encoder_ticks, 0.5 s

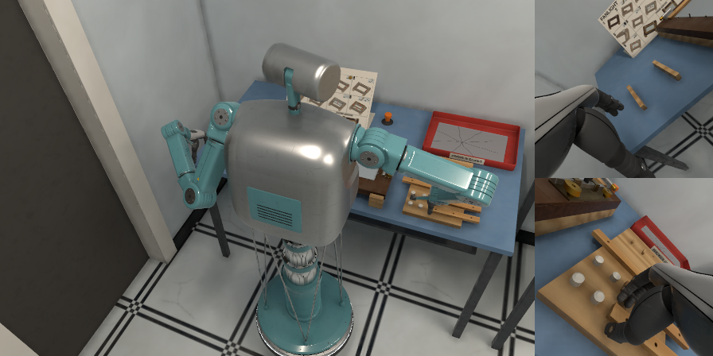R joints 0 80 -54 105 -11 -22 94, 308 -435 37, 0 0 -100, 100 1 0, 37, tips 16 21 124, 21 73 126, 4 73 125. L joints -33 9 71 130 66 -89 -38, 151 490 196, 0 0 -100, -100 0 0, 96, tips 15 12 123, 21 -106 124, 4 -106 125. Torso joints 426. Base. Camera -910 -423 1401, 60 35 -72, 41 -91 -9
2051,2962,1434,3245,1926,1793,3113,37,16,21,124,21,73,126,4,73,125,1676,2146,2854,3528,2803,1035,1614,96,15,12,123,21,-106,124,4,-106,125,426,0,0,2048

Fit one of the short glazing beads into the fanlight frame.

2051,2957,1433,3241,1925,1793,3111,26,15,26,124,21,65,126,4,67,125,1676,2146,2854,3528,2803,1035,1614,96,15,12,123,21,-106,124,4,-106,125,426,0,0,2048
